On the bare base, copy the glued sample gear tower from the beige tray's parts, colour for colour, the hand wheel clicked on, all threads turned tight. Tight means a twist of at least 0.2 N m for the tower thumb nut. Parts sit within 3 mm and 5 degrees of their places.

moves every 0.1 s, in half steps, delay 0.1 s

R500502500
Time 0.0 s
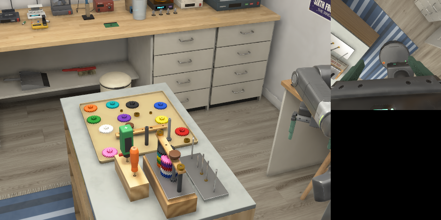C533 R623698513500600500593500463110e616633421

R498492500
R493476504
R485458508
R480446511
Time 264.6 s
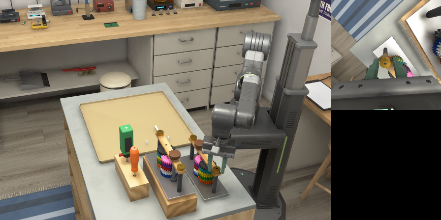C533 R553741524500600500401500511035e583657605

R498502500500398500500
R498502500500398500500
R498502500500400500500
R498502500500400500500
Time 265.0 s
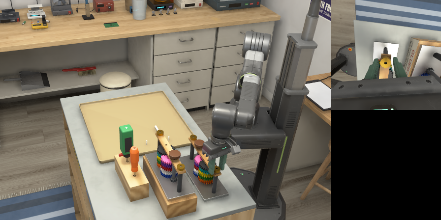C533 R554741524500600500422500438035e583657605

R498502500500398500500
R496502501500398500500
R496502499500398500500
R498502499500398500500
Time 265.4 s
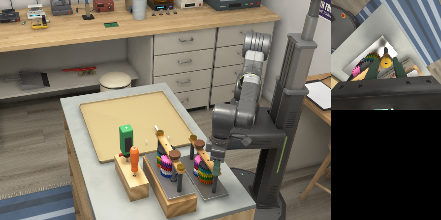C533 R554741524500600500488500401035e583657605

R498502500500398500500
R498500500500400500500
R498500500500412500500
R498502500500428500500
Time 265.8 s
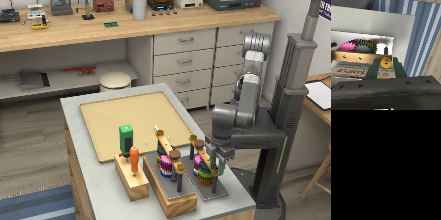C533 R554741524500600500561500421035e583658605

R496502501500458498500
hold
hold
R500502500500500500500
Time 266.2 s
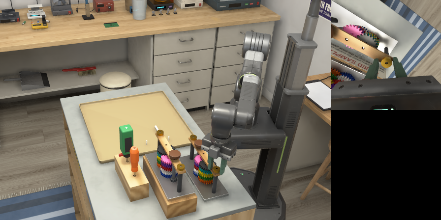C533 R553741524500600500584500446035e583658605

R498502500500500500465
hold
hold
hold
hold
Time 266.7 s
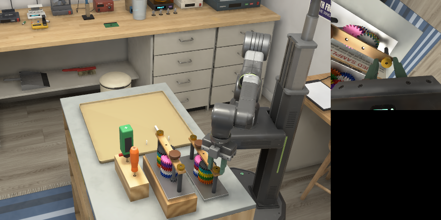C533 R553741524500600500584500446035e583658605

hold
R496502501
hold
R496502501500506500500
R496502501500532500500
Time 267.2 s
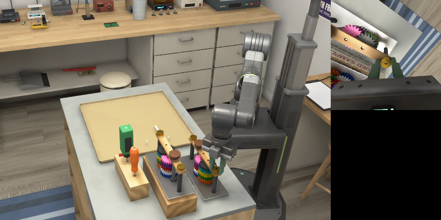C533 R554741524500600500584500446026e583658605

R496502501500560502500
R496502501500584502500
R496502501500598500500
R496502501502604500500
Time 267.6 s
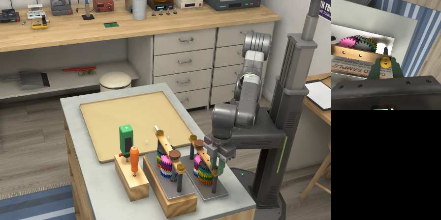C533 R554741524500600500555500417026e583657605

R496502501502606500500
R496502501500604500500
R496502501500604500500
R496502501502604500500
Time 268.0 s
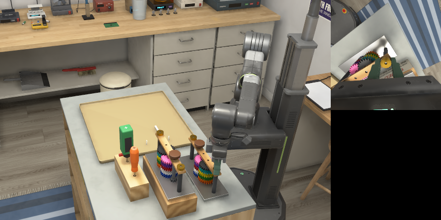C533 R554741524500600500479500402026e583657605

R496502501502604500500
R496502501500604500500
R496502501500606500500
R496502501502606500500
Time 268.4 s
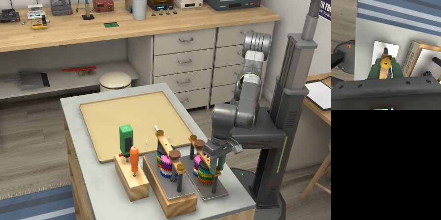C533 R554741524500600500415500447026e583657605

R496502501502604500500
R496500501500604500500
R496500501500604500500
R496500501500604500500
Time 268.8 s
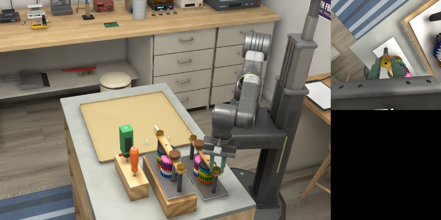C533 R554741524500600500403500524026e583657605

R496500501500604500500
R496500501500604500500
R496500501500604500500
R496500501500604500500
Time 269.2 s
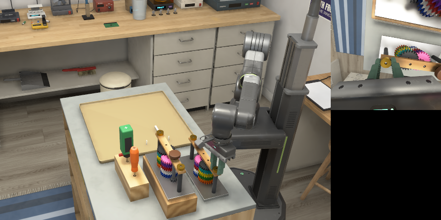C533 R554741524500600500449500586026e583657605

R496500501502606500500
R494500501502606500500
R494500501500604500500
R496500501500604500500
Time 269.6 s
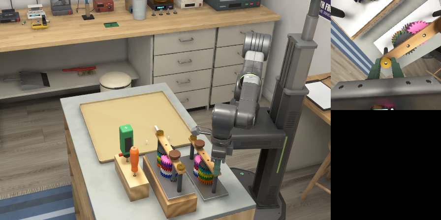C533 R554741524500600500527500596026e583658605

R498500500500604500500
R498500500500604500500
R498500499500602500500
R498500499500592500500
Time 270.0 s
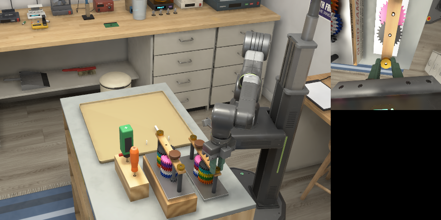C533 R554741524500600500588500548024e583657605

R496500499500574500500
R496500499500542500500
R496500499500514500500
hold
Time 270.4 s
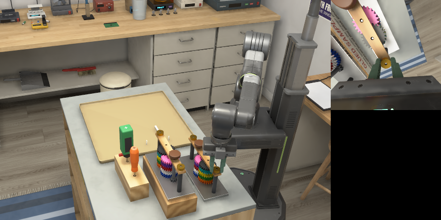C533 R554741524500600500600500496024e583657605

hold
R496500499500500500511
hold
hold
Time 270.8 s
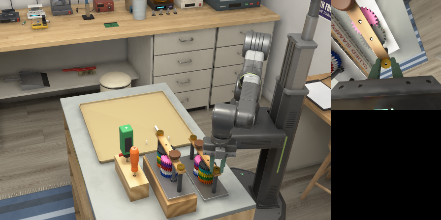C533 R554741524500600500600500494024e583657605

hold
hold
hold
R498502500502490500500
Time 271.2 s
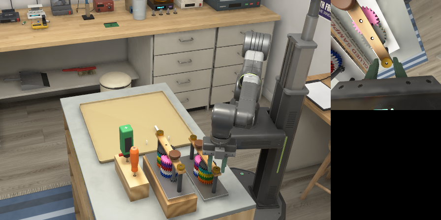C533 R553741524500600500600500494035e583657605

R498502500502476500500
R498502500500458500500
R498502500500442500500
R498502500500426500500
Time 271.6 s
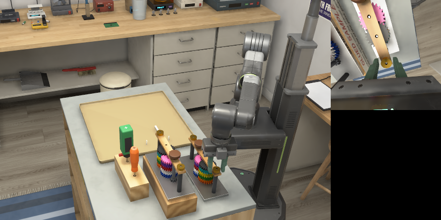C533 R554741524500600500598500519035e583658605

R498502499500410498500
R498500500500402498500
R496502501500398500500
R498502500500398500500
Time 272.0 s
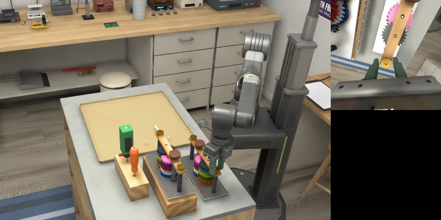C533 R554741524500600500564500577035e583658604

R498502500500398500500
R498502500500398498500
R498502500500398498500
R496502499500398500500
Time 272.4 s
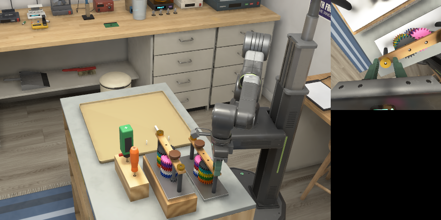C533 R554741524500600500491500600035e583658605

R498500500500398500500
R498500500500398500500
R498502500500400500500
R498502500500400500500
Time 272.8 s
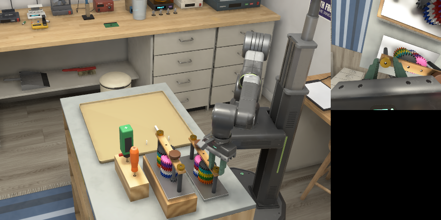C533 R554741524500600500423500564035e583658605

R498502500500398500500
R496502501500398500500
R496502501500398500500
R498502500500398498500
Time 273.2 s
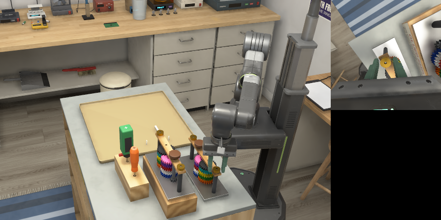C533 R554741524500600500400500492035e583657605

R498502500500398500500
R498502499500398500500
R498500499500398500500
R496502501500398500500
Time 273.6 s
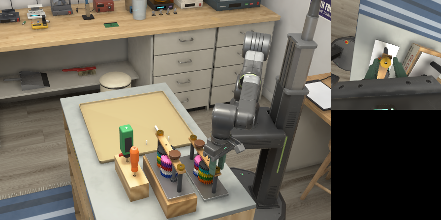C533 R554741524500600500435500424035e583658605

R496502501500398500500
R498502500500400500500
R498502500500400500500
R498500500500398500500
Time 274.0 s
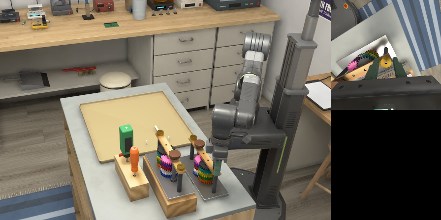C533 R554741524500600500507500400035e583658605

R498500500500398498500
R498502500500404498500
R496502501500418500500
R498502500500442500500
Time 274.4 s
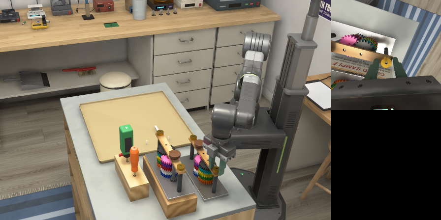C533 R554741524500600500573500431035e583658605

R498502500500474500500
hold
hold
R498502499500500500465
hold
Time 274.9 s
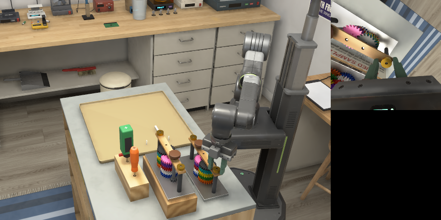C533 R554741524500600500584500446035e583658605

R498502500
hold
R497500503500506500500
R497500503500532500500
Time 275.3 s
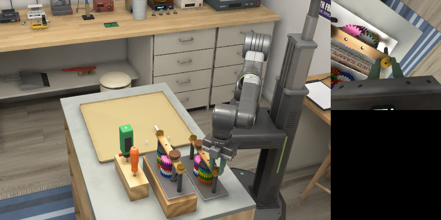C533 R554741524500600500584500446026e583658604

R497500503500562500500
R497500503500584500500
R497500503500598500500
R496500501500606500500
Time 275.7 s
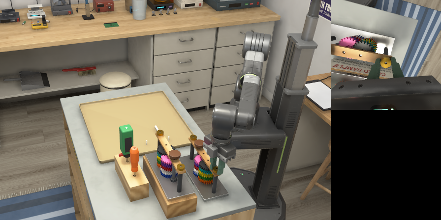C533 R554741524500600500555500417026e583658605

R496500501500606500500
R496500501500606500500
R496500501500604500500
R496500501500604500500
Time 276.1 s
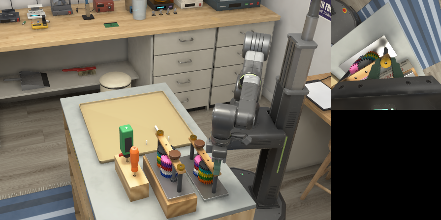C533 R554741524500600500479500402026e583658605

R496500501500604500500
R496500501500604500500
R496500501500606500500
R496500501500606500500
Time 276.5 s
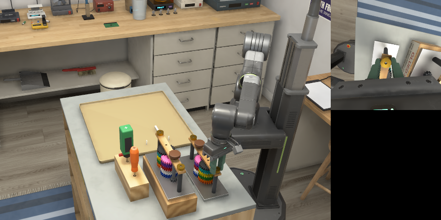C533 R554741524500600500415500447026e583658605

R496500501500604500500
R496500501500604500500
R496500501500604500500
R496500501500604500500
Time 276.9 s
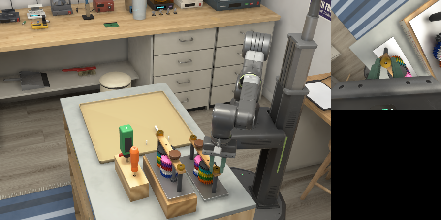C533 R554741524500600500403500524026e583657605

R496500501500604500500
R496500501500604500500
R496500501500604500500
R496500501500606500500
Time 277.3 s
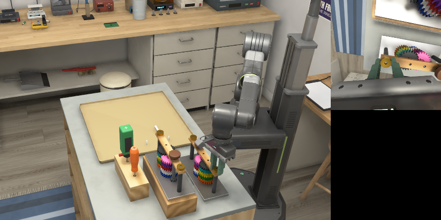C533 R554741524500600500449500586026e583657605

R494500501500606500500
R494500501502604500500
R494500501502604500500
R494500501500604500500
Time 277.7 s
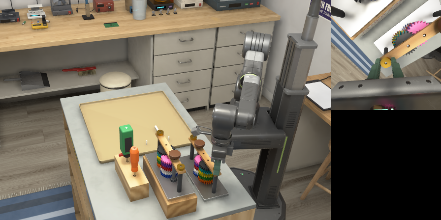C533 R554741524500600500527500596026e583658605

R496500501500604500500
R496500501500604500500
R496500501500602500500
R496500501502592500500
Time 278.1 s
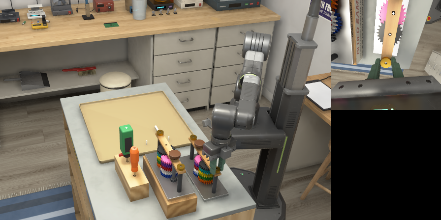C533 R554741524500600500588500548026e583658605

R497500503502576500500
R497500503500544500500
hold
hold
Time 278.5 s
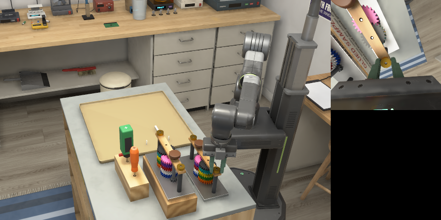C533 R554741524500600500600500496026e583657605

R497500503502500500510
hold
hold
R496500501500498500500
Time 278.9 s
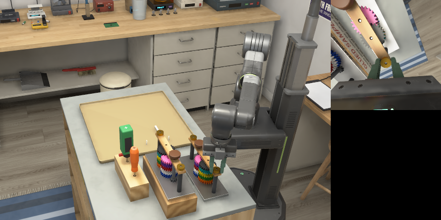C533 R554741524500600500600500494029e583658605

R498502499500496500500
R498502499500484500500
R498502500500468500500
R498502500500450500500
